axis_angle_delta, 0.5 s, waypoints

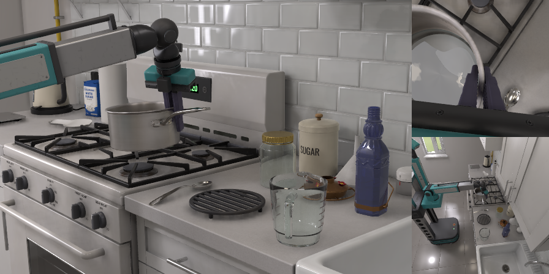R 788 -66 142, 24 18 -95, 43 -90 -6, 9. Camera -247 -1469 497, 61 76 -22, 77 -63 -2

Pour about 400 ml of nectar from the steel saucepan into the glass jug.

position: -2.6 -9.3 4.9; rotation: 0.30 0.23 -0.93 8.0; gripper: 0.0
